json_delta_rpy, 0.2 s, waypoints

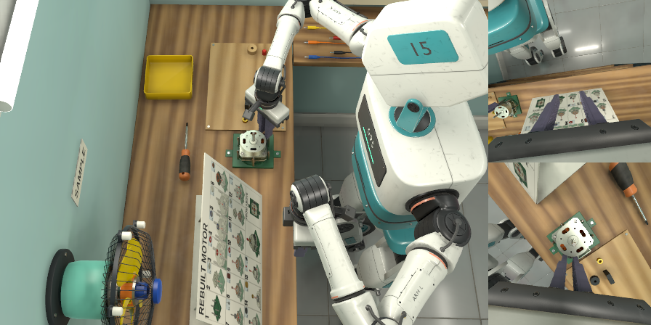R 343 -246 70, 0 0 -100, 59 -81 0, 14. L 339 177 283, 0 0 -100, 16 99 0, 51. Base. Camera 526 628 1578, -6 -46 -89, -99 14 -1

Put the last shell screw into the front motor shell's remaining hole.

{"right": {"position": {"x": -0.3, "y": -1.4, "z": 21.0}, "rotation": {"roll": 0.0, "pitch": 0.0, "yaw": 0.5}}, "left": {"position": {"x": 0.0, "y": 0.1, "z": 0.0}}, "base": {"forward": -0.1, "left": 0.0, "turn_left": 0.0}}
